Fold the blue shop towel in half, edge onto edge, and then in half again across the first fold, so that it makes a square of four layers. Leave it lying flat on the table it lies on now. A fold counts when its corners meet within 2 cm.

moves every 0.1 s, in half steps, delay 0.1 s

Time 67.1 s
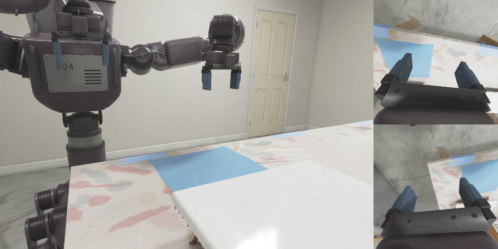C514 R436498399500600501591499542094e363467354 L530516435500600501591499542094e543474520

hold
R501508498e504516495 L501508498
R501524496502500501500e514548484 L503524499502500501500e497490497
R504544495504500501500e527580471 L502544494504500501500e499500491
R504556495504500501500e535596466 L500562494506500502500e510558489
R503562497e538598464 L500564494e521616488
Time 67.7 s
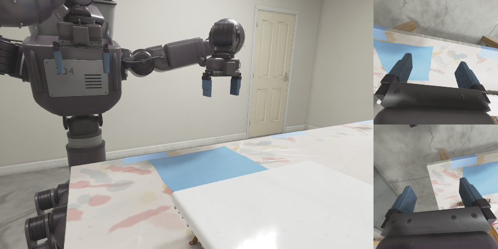C514 R436506397500600503591499542094e368481349 L530525434500600503591499542094e544478518

R502554501500500500500e537588466 L504552501e522640491
R501542503e538576469 L501540503e518630491
R499536502e539570471 L499538502498500499500e512614489
R499540502e541570474 L500540500e510602489
R499538504e543568474 L501538503e508592488
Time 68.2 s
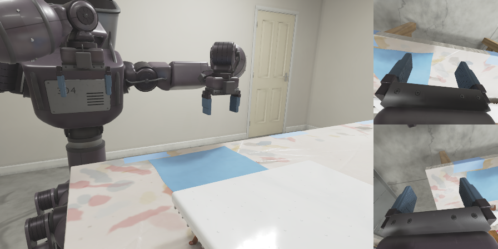C514 R437519397500600503591499542094e378503340 L530538434499600503591499542094e548511515

R498530506e548564476 L499530502498500499500e506588487
R498518506498500499500e553554480 L499518504496498499500e507580486
R498504506496500499500e539530490 L499502504496500499500e503548491
R498496506e517508500
R496494505498500499500e501496504
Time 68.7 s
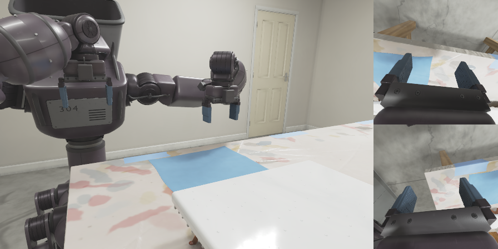C514 R436522398501600501591499542094e388513337 L530541434500600500591500542094e549527513

hold
hold
R512510496502514501500e494486498 L502506494500482500500e500480506
R520510498500530500491e490462499 L501504496500466500491e497456514
R528514497498538499500e489452501 L502506494500460500500e495442513
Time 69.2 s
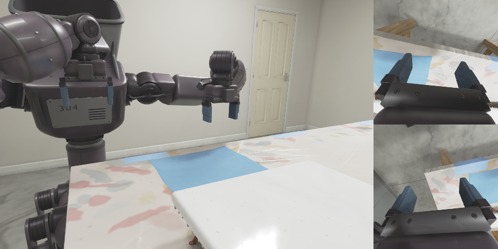C514 R438523399500600500594499533094e387509337 L530541434500600500585499553094e549522515

R536524493500538500481e497458503 L504512489500460500481
R543526492500538500500e502462505 L505514485500460500500e501476498
R544526494500538500490e508466507 L506512487500460500476
R544526496500538500500e516480508 L506510489500460500500
R542530495500538500490e521498507 L504512489500460500490
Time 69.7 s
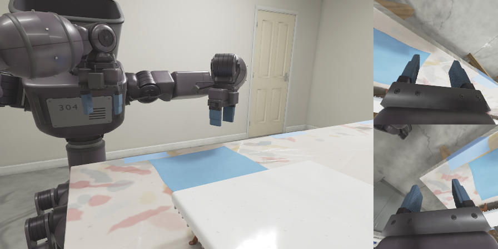C514 R449530398500600500600500498065e388500338 L531544431500600501561499580065e549515514

R542532493500538500500 L505516487500460500500
R542530493500538500490 L506514489500460500490
R541530497498538499500 L505512491500460500500
R542532495499538497490 L504514489500460500490
R540534495501536498500 L504516489500460500500
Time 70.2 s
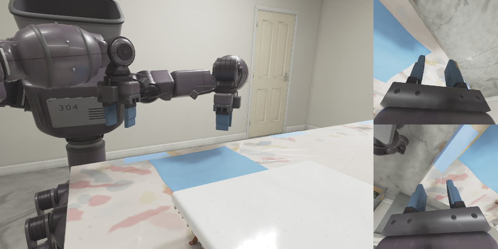C514 R460538396500600500593500464035e395503341 L532548428500600501528499596035e549512512

R540532495500538500493 L503514491499460502493
R539532497500538500500 L503514491499462502500
R537534496498538499500 L505516491500462500500
R535538495500536500500 L503516492500460500500
R535538497500536500500 L502516494500460500500
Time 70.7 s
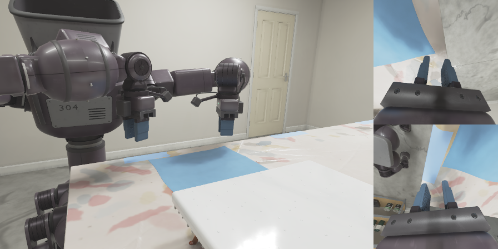C514 R470547395499600500576501435028e401507343 L533552426500600501492499600028e550510511

R530536498500538500500 L504516495500460500500
R524534498498538499500 L502514494500460500500
R518528498499538497500 L501510496500460500500e499490502
R513520498501534498500 L501508498498464499500
R506510500500522500500 L500504500500476500500
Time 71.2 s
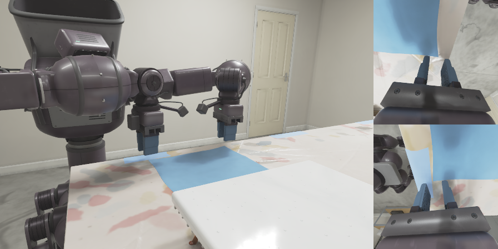C514 R476554395500600501550501413028e405511345 L534555425500600500457500590028e550508510

hold
hold
hold
R498512499 L500514500
R496526501 L500530500
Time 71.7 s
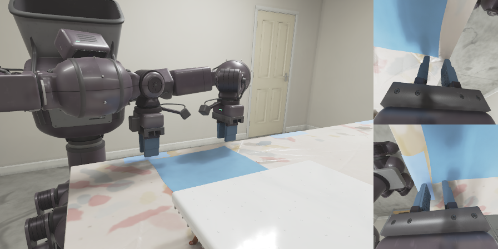C514 R476555395499600500546501411028e405512346 L534556425500600501453499588028e550508510

R496534501 L497536501498502499500
R498530499499500497500 L498532499
R500516500 L500520500
hold
hold
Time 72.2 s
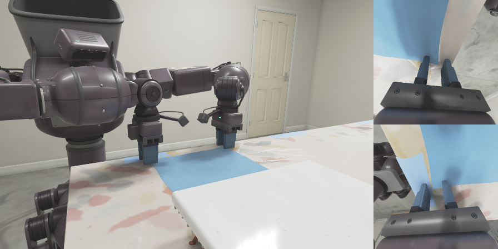C514 R476560395501600500546499411028e405514345 L534561425500600499454501589028e550508510

R501508498501500503490 L502508501502500501491
R501506496501500503481 L503506499502500501482
R504506495 L504506495
R505506491499500502472 L504506493502500501473
R506506489 L507506492
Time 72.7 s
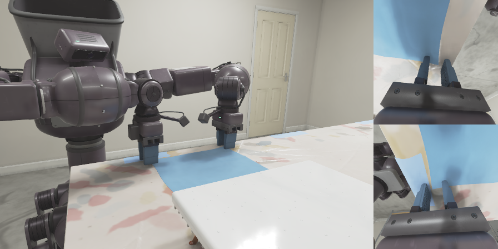C514 R476560394501600500546500411028e405514345 L534561424500600499454501589015e550507509

R504506489 L507506492
R503506491 L504506493
R503506492 L504506493
L504506495
R501504496 L503504497
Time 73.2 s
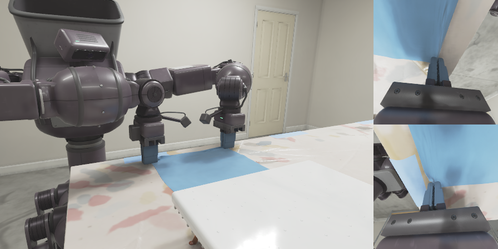C514 R477560392501600500546500411002e405514345 L535561422500600499454500589002e550505507

R501500498 L503500499
R501492496 L503492499
R503476492e500478500 L504476495
R505464491e497472501 L504464493
R504474495e497480501 L504474495
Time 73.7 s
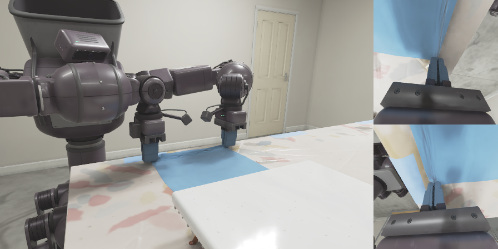C514 R478556391500600500546500411002e405511345 L536557421500600500454500589002e550505507

R501492498
hold
L501502498
hold
hold
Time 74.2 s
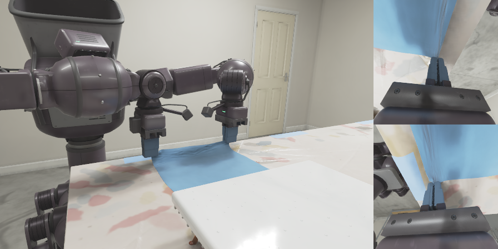C514 R478554391500600500546500411002e405510345 L536556421500600500454500589002e550504507

hold
R506480487498500499500 L506480487498500499500
R514454473 L514454473496500499500
R523434451497500497500 L524434453497500497500
R530434436496500499500 L532432437497500497500
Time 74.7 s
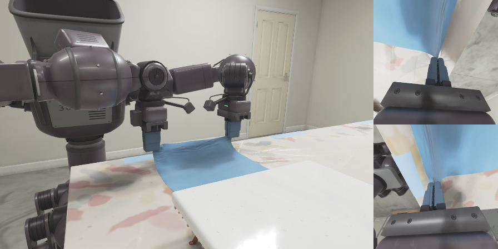C514 R480546386501600498546498411002e404506345 L539548416501600498454502589002e550500502

R538442420494500498500 L542444421497500497500
R543460411494500498500 L546460414496500499500
R545484406494500498500 L548484409494500498500
R546508404494500498500 L550506405495500496500e476436405
R545532407494500498500 L548532409495500496500e478460399
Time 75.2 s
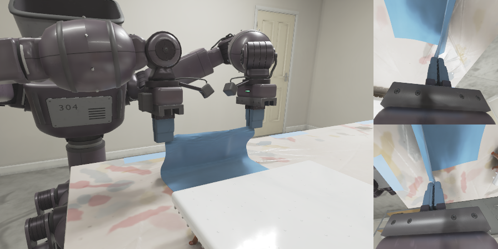C514 R492538363503600495546494412002e407501348 L550539393503600495454506589002e545479481

R543548413494500498500 L546550416494500498500e482482405
R535560428494500498500 L541560430494500498500
R528564442492500497500 L532562443495500496500
R519556458493500496500 L524554462495500496500
R512542472 L517544476495498496500
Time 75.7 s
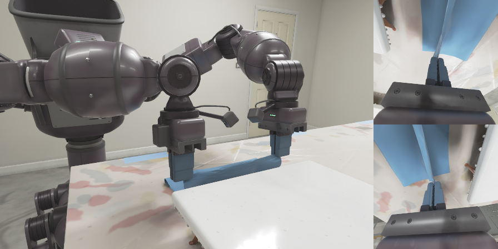C514 R501552346505599490546489412002e412509350 L559553375505599491455511589002e541477460

R505526485496500499500 L510526489
hold
hold
hold
hold
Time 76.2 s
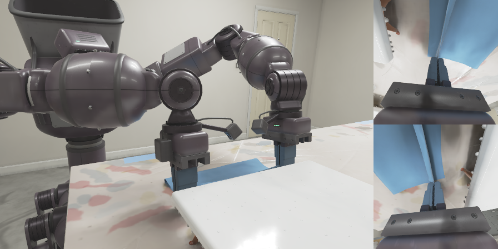C514 R502554344506599489546487412002e412510351 L560556373506599489454513588002e541478458

R500502500
R499498502 L502500505500500500500
Re499504491 L502498505e509510511
Re500510483 Le514520513
R498504499e500518477 L503504503e518530517
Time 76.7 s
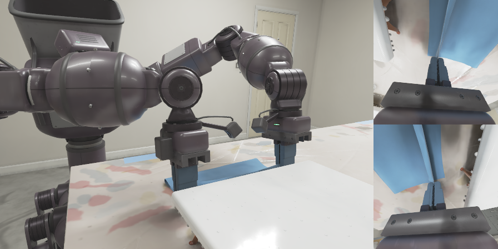C514 R502554344506599489546488412002e413511349 L560555374506599489455513588002e542480459

Re500518475 Le521534520
Re500518475 Le522540522
Re502520475 Le524546521
R500500500e503524473 Le525552519
Re504524476 L501502503e524554517
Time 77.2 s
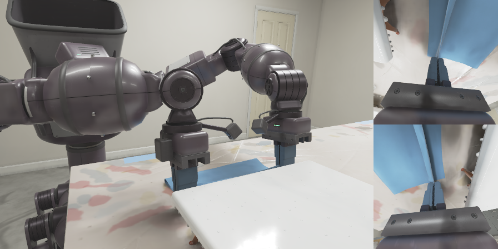C514 R502555344506599489546488412002e413517343 L560556373506599489455513588002e548491463

R500498500e505522479 L501500504e522554516
R499496502e504518482 L501498504e517548512
Re503518486 Le514542509
R498502499 L502502501e513536506
R500502500 L501502503e508524501
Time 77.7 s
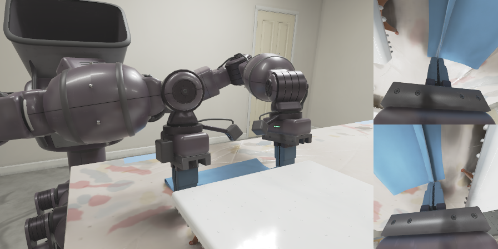C514 R502555344506599489546487412002e414522338 L560556373506599489454513588002e552503465

Le504512501
hold
hold
L501502503
hold
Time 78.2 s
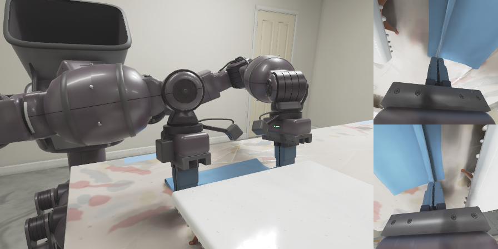C514 R502554344506599489546487412002e414523338 L560556374506599489454513588002e553504466

R498504499
R501506498 L503506499
R506512496 L504510495
R508514494502500501534 L502512494500500500534
L501510496
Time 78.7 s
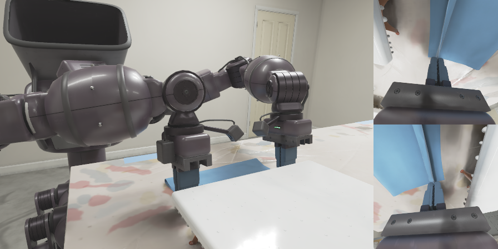C514 R503556343506599489546488412002e415523338 L560557373506599489454513588002e552504465

R501502498500500500500
hold
hold
hold
hold
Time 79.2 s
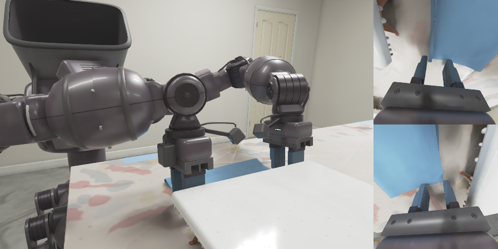C514 R503556343506599489546488412036e415524338 L560558373506599489454513588036e552504464

hold
R501492503 L500494500
R502480501 L500480500
R490460503 L493468502502508501500
R471442509 L481464506503524499500
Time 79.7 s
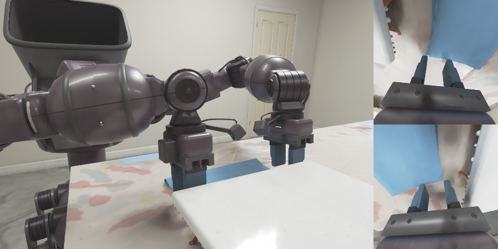C514 R502552343506599489546488412036e415521339 L560554373505599489456512589036e552503465

R447434512 L465468505503534499500
R424436506 L450474498503538499500
R407446500 L441480488504540499500
R396456494 L438486483504540499500
R393464491502500501500e404474465 L440490484503538499500
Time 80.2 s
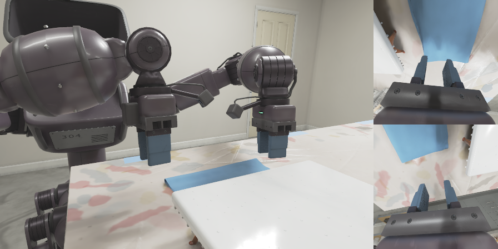C514 R482537344506599488546487412036e399514330 L547548371503600491489510599036e551500463

R391468490e398476469 L439494481503538499500
R396472490 L438494479503538499500
R403478488e407480483 L439498479504538499500
R420486487e414470492 L442502478504538499497
R437488491 L440502477503538499500
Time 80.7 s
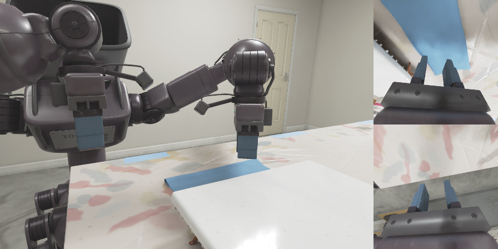C514 R457530341506599489546487412036e374508325 L532547366501600493523506597036e547495455

R461492497 L440502477503538499500
R484498499 L443506476503538499500e484492461
L443508474503538499500
L443508476503538499500
R500498500 L441506475503540499497
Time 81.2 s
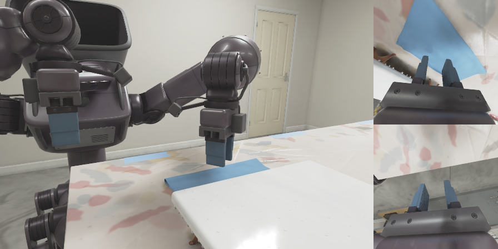C514 R452529341506599489546487412036e369507324 L516548360500600496555503583033e542491444

L441510475503540499500
L447516475504538499500
L453516477504538499500
L462514483502538501500e493516466
L470514488502538501500e501524473
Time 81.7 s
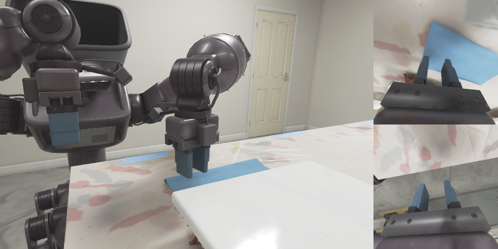C514 R451529341506599489546487412036e369507324 L502551354500600499581501559030e536490434

L486512493503530499500
L493506496
hold
hold
L500500500
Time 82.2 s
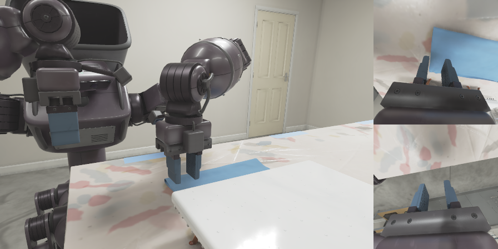C514 R452529341506599489546487412036e369507325 L500553353500600500588500547030e536492431

L496510499500500500500
L492526499501502498500e504518489
L492540499501504496500e508530484
L494546498503504497500e510536482
L498534499501504496500e505526485
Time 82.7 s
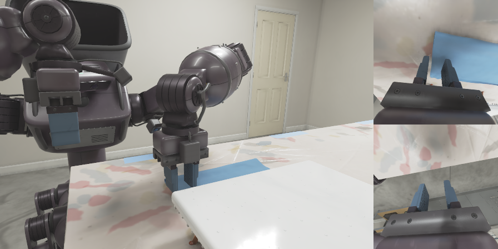C514 R452529341506599489546488412036e369507324 L499560352502600501589497545030e537497428

L499516502
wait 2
L500504500
L500504500500500500490
L502506501
L506506502500500500480
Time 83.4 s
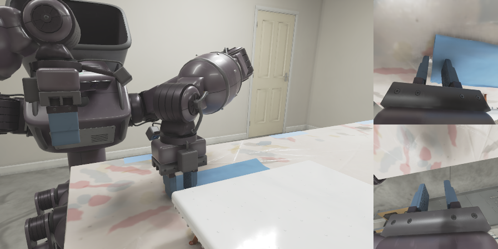C514 R452529341506599489546487412036e369507324 L499562353504600501590496544030e537499428

L507506504
L509506505501500503492
L509506505501500503495
L511506504500498500500
L511506504
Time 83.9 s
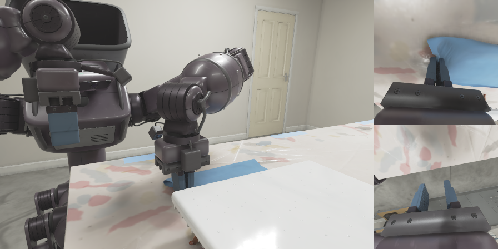C514 R452529341506599489546487412036e369507324 L500562354503600502590497544005e539499429

L509508505
hold
L504504501500500500490
L502498501
L504486501
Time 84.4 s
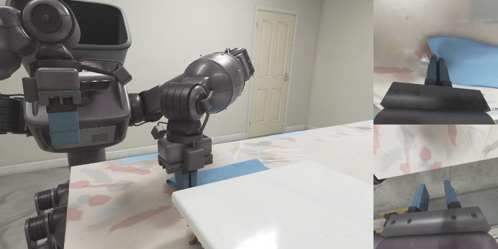C514 R452529341506599489546487412036e369507324 L502562354503600501589497545004e539499430

L509470505
L509468505
L505482504
hold
hold
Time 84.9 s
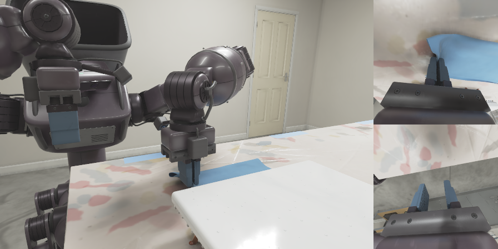C514 R452529341506599489546487412036e369507324 L503556355503600501589497545004e539497432

hold
hold
L513480505499500504500
L530458512497500509500
L548442525492500518500
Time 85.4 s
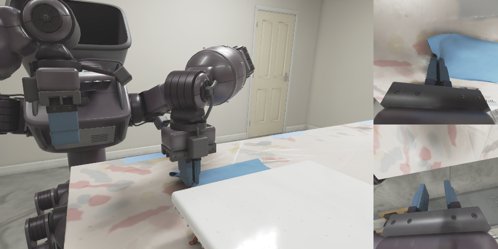C514 R452529341506599489546487412036e369507324 L505554356502600501589498545004e541497436

L565444533487500525500
L578456537485500531500
L585472542485500531500
L588492545486500529500
L589508543486500529500
